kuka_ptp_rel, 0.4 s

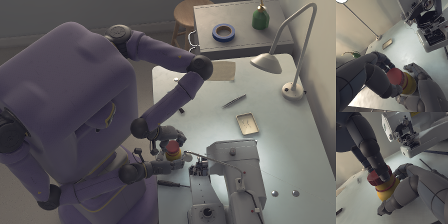R joints 25 8 -59 94 -146 25 -120, 390 162 792, -24 89 -39, 96 26 0, 75, tips 17 -5 106, 26 85 107, 7 85 107. L joints 96 22 -110 124 72 -111 173, 389 163 852, -1 1 -100, -34 -94 -1, 44, tips 17 -11 105, 26 -71 106, 7 -71 106. Torso joints 286. Camera 970 -366 2111, -44 41 -80, 74 66 -8

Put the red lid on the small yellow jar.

R: GRIP(74.7)
L: PTP_REL {A1 -0.21, A2 -0.41, A3 0.12, A4 -0.18, A5 0.08, A6 -0.13, A7 0.26}
L: GRIP(29.3)
